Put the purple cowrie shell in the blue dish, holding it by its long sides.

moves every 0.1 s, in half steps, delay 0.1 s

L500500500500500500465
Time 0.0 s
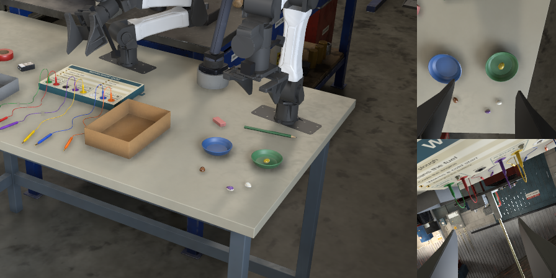C530 R414705736449527418579475443075 L544693642501600500581500441075

L497502492496506508500
L492504479491516521500
L485510459487528536500
L479516443482540547500
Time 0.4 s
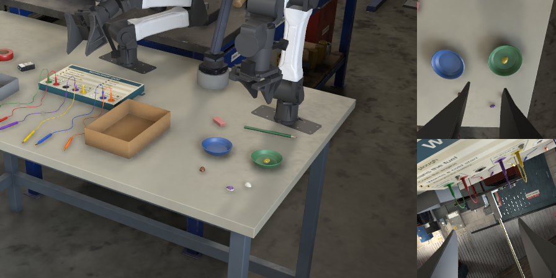C530 R414705736449527418579475443075 L543693639491600497576504435040

L476522431480550551500
L474524425478556552500
L474530418480558551500
L475540413483562549500
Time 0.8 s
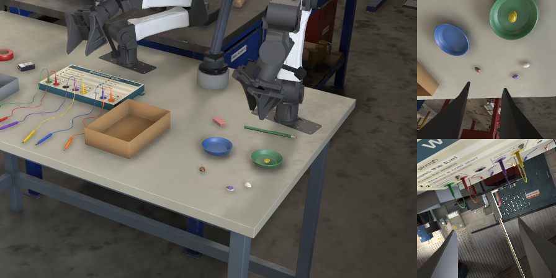C530 R414705736449527418579475443075 L537698623452587494540516410040

L473552411485562545500
L471556408486564542500
L472568412487564534500
L470580416486566525500
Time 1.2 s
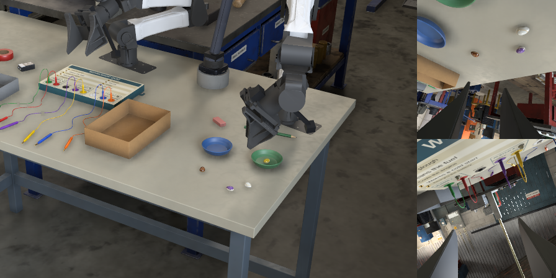C530 R414705736449527418579475443075 L532708608432573510499513401040

L470584438489556513500
L479576463490538500500
L486550490494520495500
L490522497497510495500
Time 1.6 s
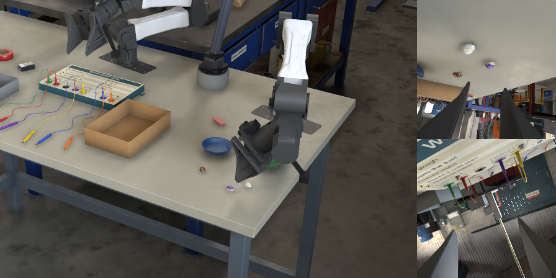C530 R414705736449527418579475443075 L527723597434570527465504406040

hold
hold
L500508500
L492518506500498497500
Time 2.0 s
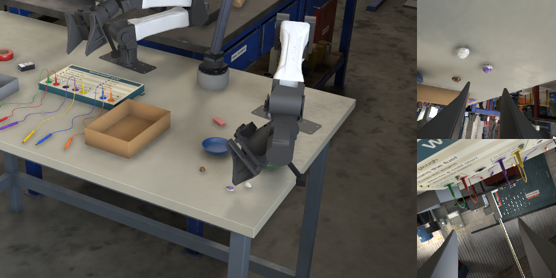C530 R414705736449527418578475443075 L527723597435571528464503407040

L483528510500494497500
L479534512499494496500
L481530508498496497500
L486520505
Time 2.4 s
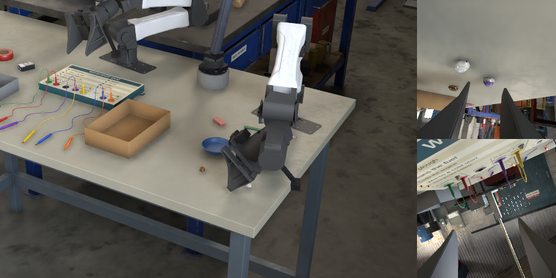C530 R414705736449527418579475443075 L524729598435572526467505406040

L492512503499498498470
L494508502
hold
hold
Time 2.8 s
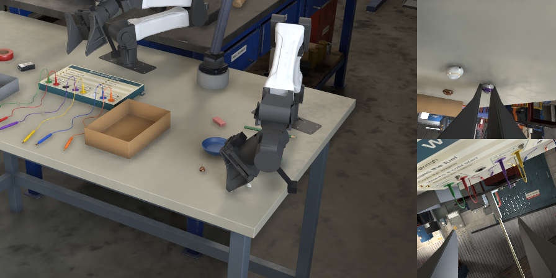C530 R414705736449527418579475443075 L522731598435572524469504405012

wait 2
L497490517502498503500
L497472527504494509500
L490454544502486513500
L486444564502478516500
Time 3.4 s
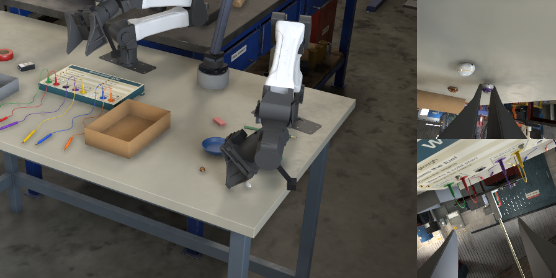C530 R414705736449527418579475443075 L522728602432569525471505404012

L489448584500472514500
L488464594500470510500
L488482604502470506500
L488496607502470503500
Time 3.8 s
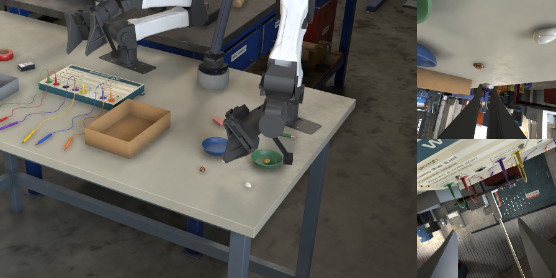C530 R414705736449527418578475443075 L520720616424563512487503401012

L488510607502470499500
L489520601501470494500
L492526579500476493500
L497528554500482493500
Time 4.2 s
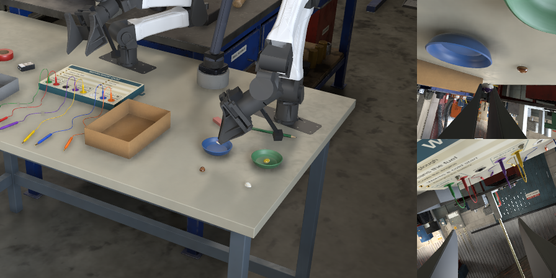C530 R414705736449527418579475443075 L517721636422563497507504400012

L499520526
L499510513500496497500
hold
hold
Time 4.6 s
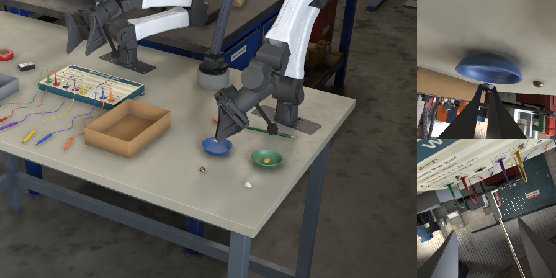C530 R414705736449527418579475443075 L516724643425566492515504401012

L498518501499500496500
L498534501500500493500
L498538501
L500528500500498497518
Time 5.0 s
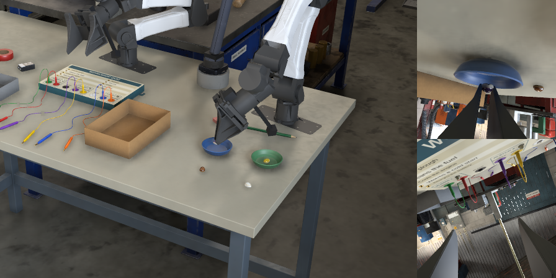C530 R414705736449527418579475443075 L516727643426567491515504401012

L499516498
hold
hold
hold
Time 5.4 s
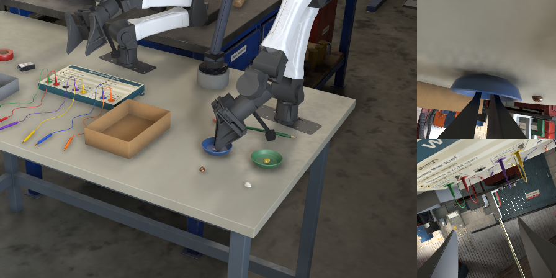C530 R414705736449527418579475443075 L516730643427568491515503401021

hold
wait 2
L505488504
L511468505502500499540
L522444507500502500540
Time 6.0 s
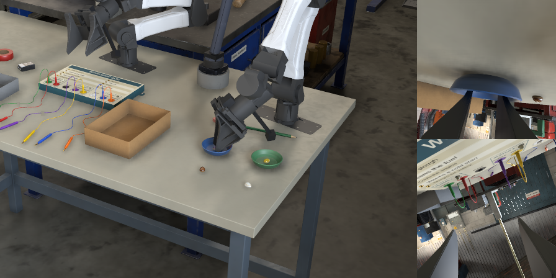C530 R414705736449527418579475443075 L517729643427568491516504401031

L534430503498500504534
L550432504497500507500
L559440507500500507500
L563452509500500507500
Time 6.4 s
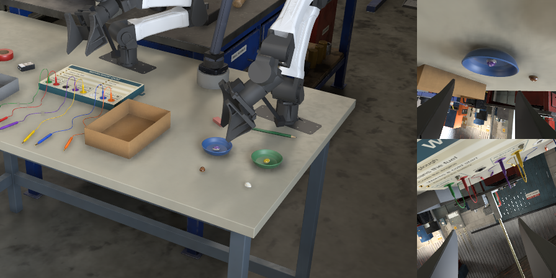C530 R414705736449527418579475443075 L523719644426567491515503401075

L553464509499500508500
L533476506
L512488504
hold
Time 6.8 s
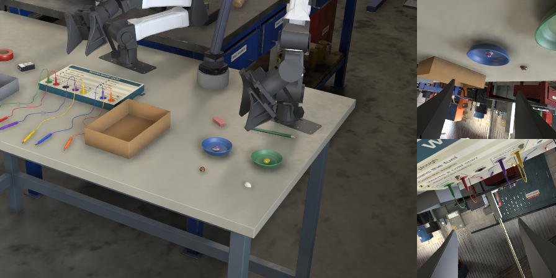C530 R414705736449527418579475443075 L533712646424564491516504401075

hold
hold
hold
hold
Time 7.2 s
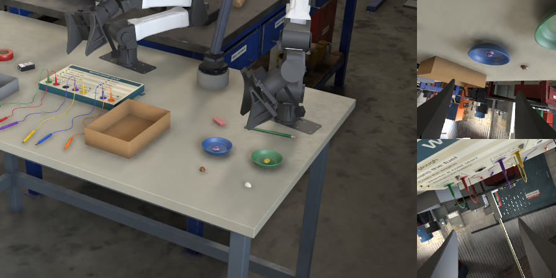C530 R414705736449527418579475443075 L533712646424564491516504401075

hold
hold
hold
hold
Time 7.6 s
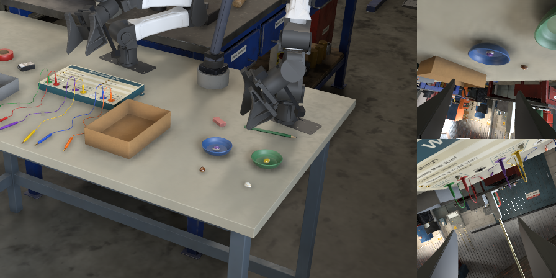C530 R414705736449527418579475443075 L533712646424564491516504401075

done
